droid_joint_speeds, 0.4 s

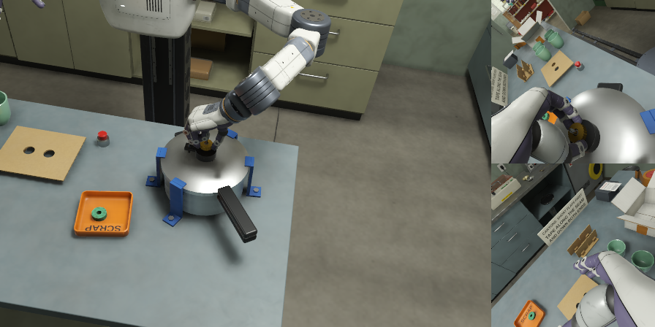R joints 108 57 -66 131 -104 99 -26, 483 -177 1155, 57 59 -58, 49 -80 -33, 96, tips 15 -12 123, 21 106 124, 4 106 125, -13 107 122, -28 104 102. L joints 95 50 -89 70 128 -88 -78, 579 278 958, 0 -1 -100, 17 99 0, 22, tips 16 -28 124, 24 -65 125, 6 -64 125, -10 -42 56, -22 -42 51. Torso joints 597. Camera 1412 413 1777, -69 -3 -72, -14 99 9

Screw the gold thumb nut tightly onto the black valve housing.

[0.00, 0.00, 0.00, 0.00, 0.00, 0.00, 0.00, 0.00, 0.000, 0.000, 0.000, 0.000, 0.000, 0.000, 0.000, 0.000, 0.000, 0.000, 0.000, 0.000, 0.000, 0.000, 0.000, 0.00, 0.14, 0.00, 0.21, -0.07, 0.27, 0.38, 0.92, -0.002, 0.028, 0.010, 0.002, -0.014, 0.005, 0.000, -0.013, 0.007, 0.000, 0.000, 0.000, 0.000, 0.000, 0.000, 0.000]
